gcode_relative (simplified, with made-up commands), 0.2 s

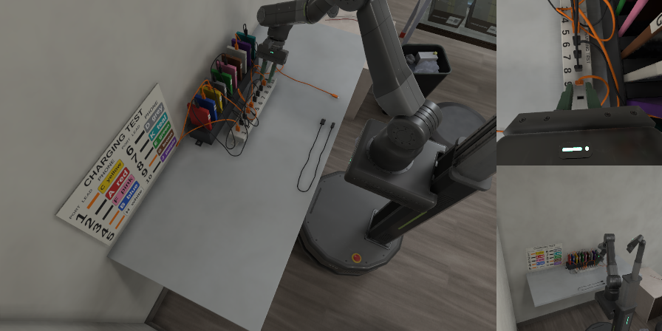R 593 -106 57, 0 51 -86, 100 4 2, 24. Base. Camera 276 705 991, 20 -41 -89, -90 -44 0

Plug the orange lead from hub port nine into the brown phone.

G91 G1 X1.5 Y-13.5 Z25.0 A-3.0 B0.9 C0.0 S23.7
